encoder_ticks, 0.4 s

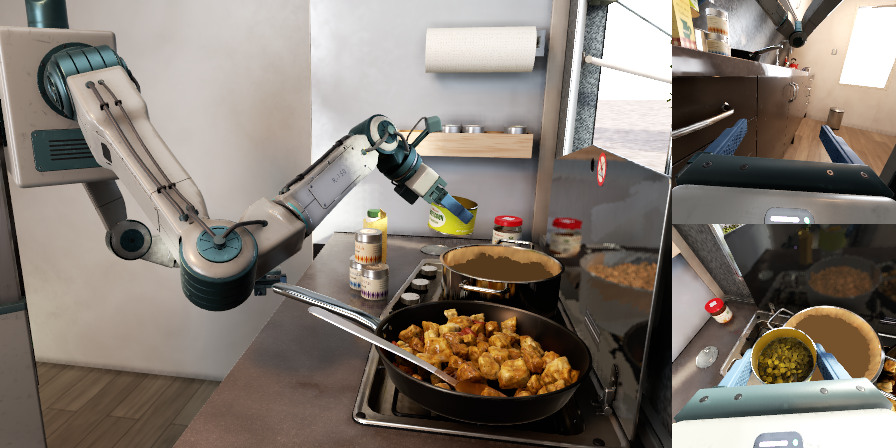R joints 13 54 111 32 -71 40, 624 -530 1102, 75 -21 -63, -35 -93 -10, 82. L joints 15 -11 59 73 -109 73, 444 -65 826, -43 -90 0, -90 43 1, 104. Torso joints 829. Camera -112 -1245 1336, 53 81 -26, 83 -55 0
2193,2659,3308,2410,1245,2506,82,2219,1924,2715,2883,807,2882,104,829

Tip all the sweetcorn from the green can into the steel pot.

2211,2660,3255,2433,1259,2508,72,2218,1924,2715,2883,806,2883,104,829
